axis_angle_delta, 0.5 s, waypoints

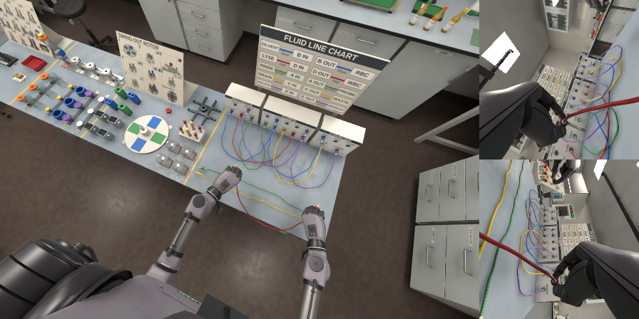R 413 -234 136, 79 -28 -55, 52 78 34, 0, tips 11 37 123, 21 57 125, 5 45 63, -12 43 55, -28 40 51. L 430 144 145, 79 14 -60, -55 61 -58, 0, tips 12 -36 123, 21 -57 126, 5 -45 63, -12 -43 56, -28 -40 51. Base. Camera 211 23 926, 33 15 -93, 42 -91 0

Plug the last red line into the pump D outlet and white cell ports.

right position: 6.6 5.5 2.7; rotation: -0.16 0.33 0.93 23.8; thumb: 1.0 2.7 -1.2; index: -0.2 -2.9 -1.6; middle: 0.0 0.0 0.1; ring: 0.0 0.0 0.0; little: 0.0 0.0 0.0
left position: 4.9 -8.3 1.8; rotation: -0.08 -0.02 -1.00 24.3; gripper: 0.0; thumb: 1.0 -2.9 -1.3; index: -0.2 3.0 -1.6; middle: 0.0 0.0 0.0; ring: 0.0 0.0 0.0; little: 0.0 0.1 0.1
base: 0.0 0.0 0.0
